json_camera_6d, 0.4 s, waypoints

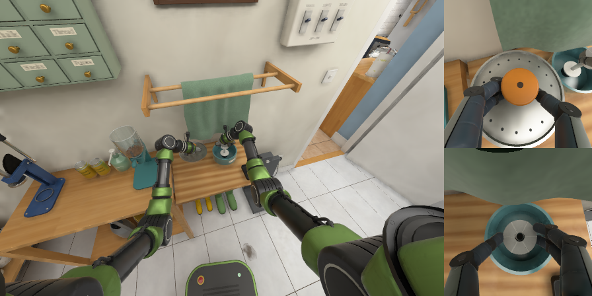R 16 -24 972, -13 27 96, 96 -21 19, 47, tips 0 -31 145, 12 33 147, -12 34 146. L -178 9 893, 4 9 100, 99 10 -4, 23, tips 0 23 144, 12 -15 146, -12 -19 145. Camera 823, 0 -68 -74
{"right": {"position": [0.016, -0.024, 0.972], "rotation": [-0.250, -0.941, 0.230, 0.960, -0.210, 0.186], "gripper": 0.047, "thumb": [0.000, -0.031, 0.145], "index": [0.012, 0.033, 0.147], "middle": [-0.012, 0.034, 0.146]}, "left": {"position": [-0.178, 0.009, 0.893], "rotation": [0.102, -0.991, 0.085, 0.994, 0.098, -0.044], "gripper": 0.023, "thumb": [0.000, 0.023, 0.144], "index": [0.012, -0.015, 0.146], "middle": [-0.012, -0.019, 0.145]}}

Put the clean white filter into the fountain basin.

{"right": {"position": [0.016, 0.009, 1.008], "rotation": [-0.250, -0.941, 0.229, 0.960, -0.209, 0.186], "gripper": 0.032, "thumb": [0.000, -0.020, 0.143], "index": [0.012, 0.019, 0.144], "middle": [-0.012, 0.030, 0.146]}, "left": {"position": [-0.178, 0.009, 0.892], "rotation": [0.102, -0.991, 0.085, 0.994, 0.098, -0.045], "gripper": 0.008, "thumb": [0.000, -0.005, 0.132], "index": [0.012, 0.005, 0.137], "middle": [-0.012, 0.010, 0.130]}}
